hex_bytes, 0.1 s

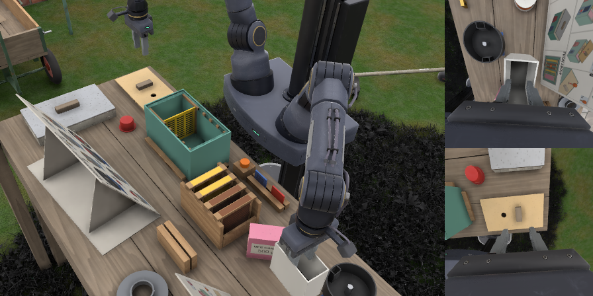R -242 866 1344, 0 100 0, -61 0 79, 45. L 208 847 520, 0 100 0, -85 0 -53, 33. Base. Camera 1049, 3 71 71, 100 -4 0

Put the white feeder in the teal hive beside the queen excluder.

8008008008008008009857FF8017DB800800800AC8800800800
